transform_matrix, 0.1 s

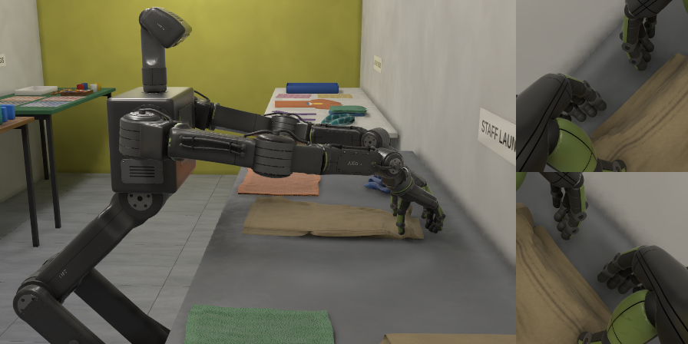R 703 -71 26, 0 15 -99, 93 36 6, 63, tips 15 8 125, 21 86 126, 4 86 126, -13 86 121, -28 88 109. L 707 48 28, 1 -14 -99, -93 37 -6, 63, tips 15 -8 124, 21 -85 125, 4 -86 125, -12 -86 121, -28 -88 109. Base. Camera 435 -1586 539, -9 97 -24, 100 9 -1
right matrix: -0.369 0.929 0.002 0.703 0.919 0.365 0.148 -0.071 0.137 0.056 -0.989 0.026; gripper: 0.063; thumb: 0.015 0.008 0.125; index: 0.021 0.086 0.126; middle: 0.004 0.086 0.126; ring: -0.013 0.086 0.121; little: -0.028 0.088 0.109
left matrix: -0.378 -0.926 0.010 0.707 -0.918 0.373 -0.136 0.048 0.122 -0.060 -0.991 0.028; gripper: 0.063; thumb: 0.015 -0.008 0.124; index: 0.021 -0.085 0.125; middle: 0.004 -0.086 0.125; ring: -0.012 -0.086 0.121; little: -0.028 -0.088 0.109
base: 0.000 0.000 0.000

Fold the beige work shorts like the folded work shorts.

right matrix: -0.369 0.929 0.002 0.705 0.919 0.365 0.148 -0.070 0.137 0.057 -0.989 0.027; index: 0.021 0.085 0.125; little: -0.027 0.088 0.109
left matrix: -0.378 -0.926 0.010 0.710 -0.918 0.373 -0.136 0.048 0.122 -0.061 -0.991 0.027; gripper: 0.062; thumb: 0.015 -0.007 0.124; middle: 0.004 -0.087 0.125
